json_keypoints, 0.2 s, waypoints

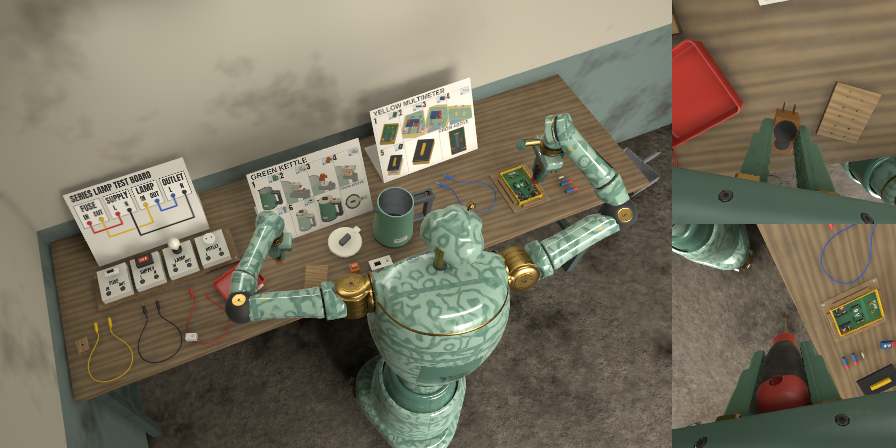R 350 -389 419, 0 0 -100, 100 -2 0, 32. L 362 445 142, -1 -2 -100, -18 -98 2, 21. Base. Camera -588 352 1862, 52 -6 -85, -17 -99 -3
{"right": {"points": [349.8, -388.8, 538.7, 324.1, -388.4, 418.7, 376.1, -389.7, 418.8]}, "left": {"points": [362.7, 446.6, 262.1, 358.2, 424.5, 142.5, 365.4, 464.6, 141.8]}, "base": [0.0, 0.0, 0.000]}

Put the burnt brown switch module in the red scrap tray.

{"right": {"points": [350.3, -388.8, 538.7, 340.5, -388.9, 418.7, 360.5, -389.4, 418.8]}, "left": {"points": [358.8, 505.5, 241.7, 357.6, 494.8, 121.8, 358.7, 514.8, 121.7]}}
